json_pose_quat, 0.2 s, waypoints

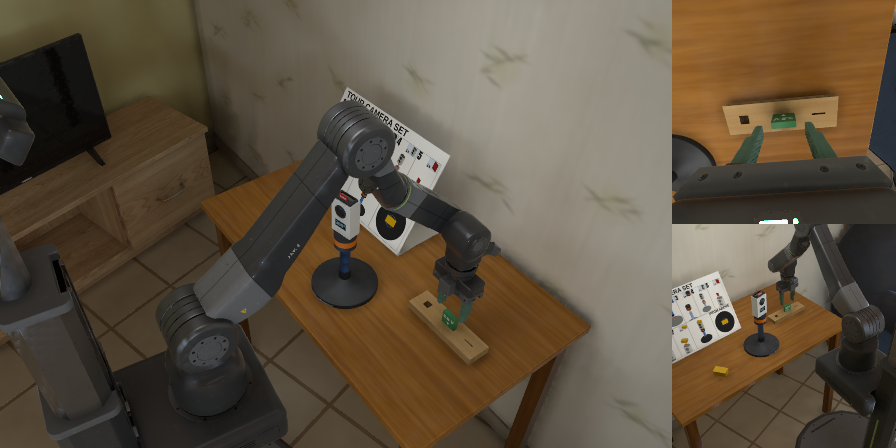R 619 -49 86, 0 0 -100, 11 -99 0, 59. Base. Camera -45 -709 1165, 35 65 -68, 88 -48 0
{"arm": {"position": [0.619, -0.049, 0.086], "rotation": [0.000, -0.998, -0.057, 0.002], "gripper": 0.059}, "base": [0.000, 0.000, 0.000]}

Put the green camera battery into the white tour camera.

{"arm": {"position": [0.618, -0.049, 0.080], "rotation": [0.000, -0.998, -0.057, 0.000]}, "base": [0.001, 0.000, 0.000]}
